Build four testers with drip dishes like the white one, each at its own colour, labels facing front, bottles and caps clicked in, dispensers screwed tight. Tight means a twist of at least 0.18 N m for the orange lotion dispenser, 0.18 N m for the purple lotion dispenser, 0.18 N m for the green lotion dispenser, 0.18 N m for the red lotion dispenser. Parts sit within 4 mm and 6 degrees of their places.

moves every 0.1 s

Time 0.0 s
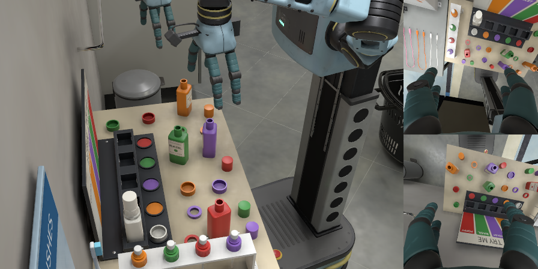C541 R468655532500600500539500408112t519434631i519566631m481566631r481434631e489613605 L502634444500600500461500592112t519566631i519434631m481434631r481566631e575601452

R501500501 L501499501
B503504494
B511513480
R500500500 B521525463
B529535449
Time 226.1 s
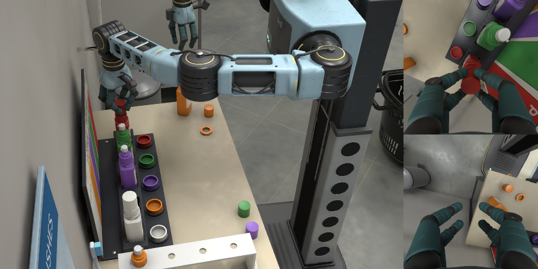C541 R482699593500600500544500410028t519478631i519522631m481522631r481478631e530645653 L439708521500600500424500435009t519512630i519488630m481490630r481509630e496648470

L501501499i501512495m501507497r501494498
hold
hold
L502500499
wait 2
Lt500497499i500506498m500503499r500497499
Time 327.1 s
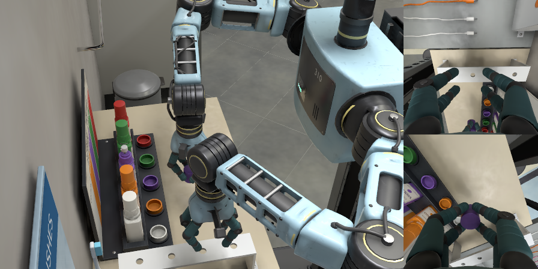C541 R487709459501600499594499467004t519489630i519510630m481511630r481489630e493639535 L500699401499600500401499483040t519528631i519472631m481472631r481528631e558646351

R435469531e503490520
R435474531e502492512
R436479531e501496506
R442486529e499501499
R450494525e499504496
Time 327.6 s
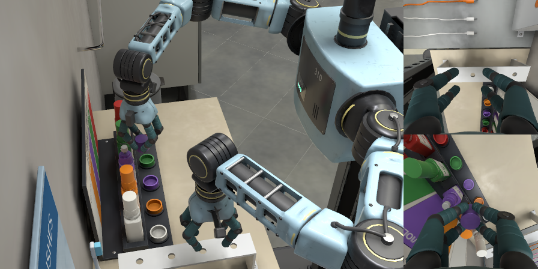C541 R460699472501600499594499467004t519489630i519510630m481511630r481489630e494637541 L500699401499600500401499483040t519528631i519472631m481472631r481528631e558645351

R465505518
R479514510
R492521505
R498523502
R501517501
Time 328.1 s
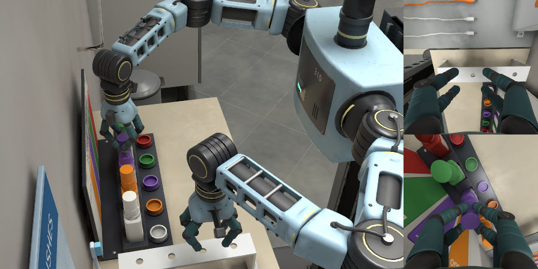C541 R447704478501600500594499467004t519489630i519510630m481511630r481489630e493641540 L500699401500600500401499483040t519528631i519472631m481472631r481528631e558645351

R501510500
hold
hold
hold
hold
R501501500
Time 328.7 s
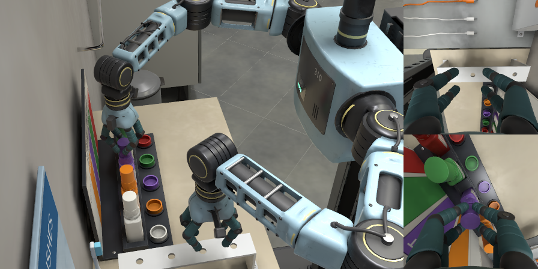C541 R447707478500600500594500467004t519489630i519510630m481511630r481489630e493642539 L500699401500600500401500483040t519528631i519472631m481472631r481528631e558645351

R501502500
R501503500
R501504500
R501504501
R501504501
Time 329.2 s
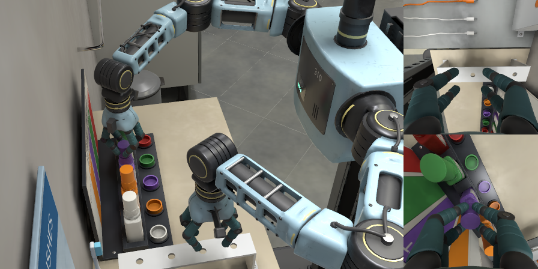C541 R447708477500600500594500467004t519489630i519510630m481511630r481489630e493643539 L500699401500600500401500483040t519528631i519472631m481472631r481528631e558645351

hold
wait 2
R501501501t500502499i500494497m500494497r500507497
Rt500491501i500507500m500506500r500494500
R501502501t500478502i500522502m500521502r500480502
Rt499475502i500527502m500525502r500475502
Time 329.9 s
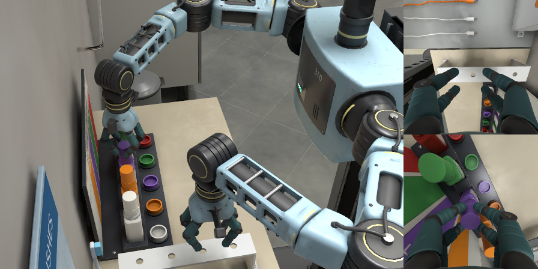C541 R447709477500600500594500467019t519481631i519516630m481517630r481483630e493643539 L500699401500600500401500483040t519528631i519472631m481472631r481528631e558645351

R500502501t500482500i500523501m500521501r500478501
R501501501i500512500r500488500
R501503502
R502505502m500502500r500499500
R501507502
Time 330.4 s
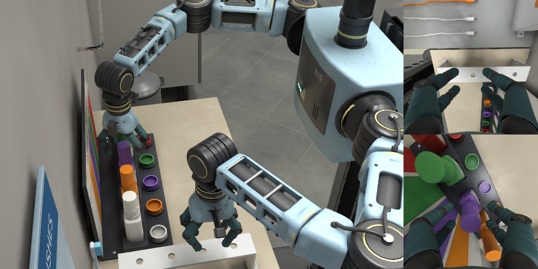C541 R447711478500600500594500467058t519463631i519537631m481537631r481463631e493644539 L500699401500600500401499483040t519528631i519472631m481472631r481528631e558645351

R501507501
R501508501
R502508501
R502507501
R501507501
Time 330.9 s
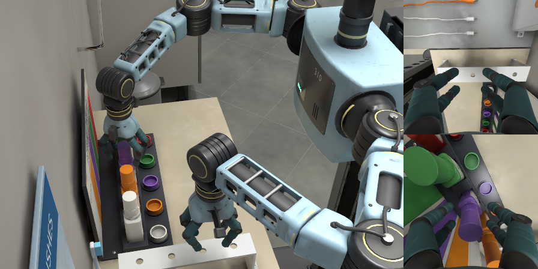C541 R447715478500600500594500467058t519463631i519537631m481537631r481463631e493646539 L500699401500600500401500483040t519528631i519472631m481472631r481528631e558645351

R501507501
R501508501e500501496
R501511501
R501515501
R501517501
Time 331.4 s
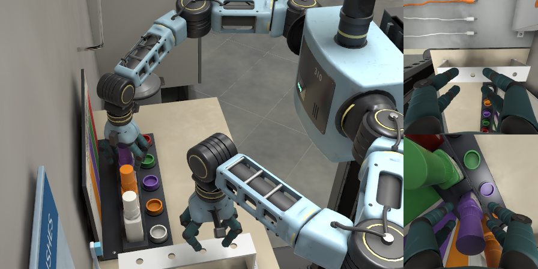C541 R447719478500600500594500467058t519463631i519537631m481537631r481463631e492647538 L500699401500600500401500483040t519528631i519472631m481472631r481528631e558645351

R501517501
R501515501
R501513501
R501511501
R501510501
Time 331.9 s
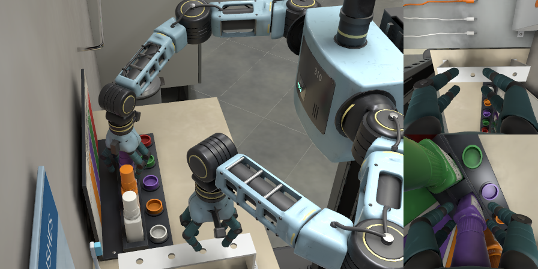C541 R447726478500600500594500467058t519463631i519537631m481537631r481463631e492651537 L500699401500600500401499483040t519528631i519472631m481472631r481528631e558645351

R501511501
R501513501
R501514502
R501516502
hold
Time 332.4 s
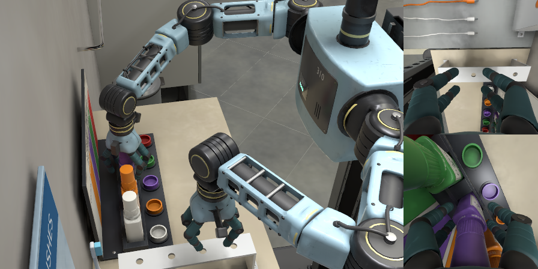C541 R447727478500600499594500467058t519463631i519537631m481537631r481463631e493652536 L501698401499600500401499483040t519528631i519472631m481472631r481528631e558645351

hold
R501511502
R501506502
R501501502
R501495502
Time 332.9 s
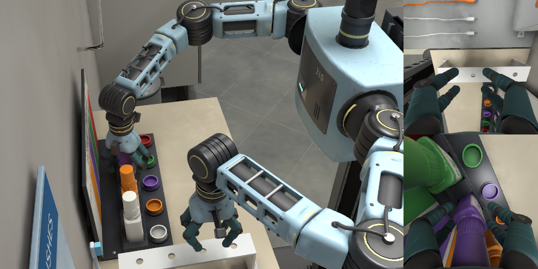C541 R447726478500600500594500467058t519463631i519537631m481537631r481463631e493652536 L500699401500600500401500483040t519528631i519472631m481472631r481528631e558645351

R502488501
R502480501e499487501
R502468501
R502458501
R501451501
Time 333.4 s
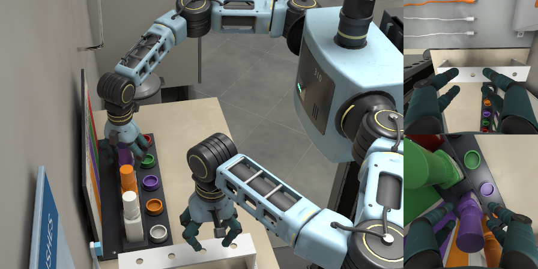C541 R447716478500600500594500467058t519463631i519537631m481537631r481463631e493646538 L500699401499600500401499483040t519528631i519472631m481472631r481528631e558645351

R503450503
R511454507
R522461513t500499501m500501500r500499500e506479522
R537471523e510482537
R550480531t500499500e514485546
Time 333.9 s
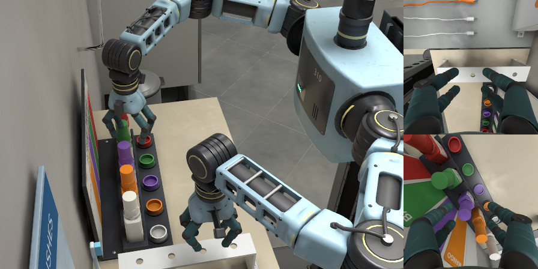C541 R454697482499600500594501467059t519462631i519537631m481538631r481463631e495636547 L500699401500600500401500483040t519528631i519472631m481472631r481528631e558646351

R558488536e519490552
R559493536
R550497530
R537500522
R522502513
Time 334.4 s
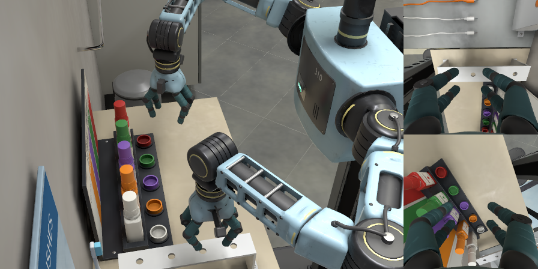C541 R476693495499600499594501467060t519462631i519537631m481538631r481462631e504634568 L500698401500600500401500483040t519528631i519472631m481472631r481528631e558646351

hold
hold
hold
hold
hold
